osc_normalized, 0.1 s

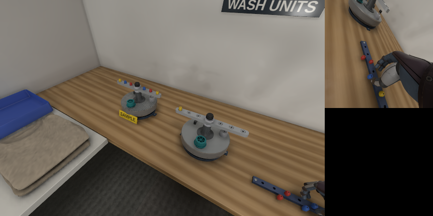R 484 -253 52, 0 0 -100, 76 65 0, 26, tips 13 20 104, 20 59 105, 5 59 105, -8 34 55, -18 33 50. Base. Camera 124 42 537, 66 41 -63, 52 -85 0

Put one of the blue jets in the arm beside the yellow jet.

[0.001, 0.000, -0.046, 0.000, 0.000, 0.000, 0.36, 0.000, 0.000, 0.000, 0.000, 0.000, 0.000, 0.000, 0.000, 0.000, 0.000, 0.000, 0.000, 0.000, 0.000, 0.000, 0.000, 0.000, 0.000]
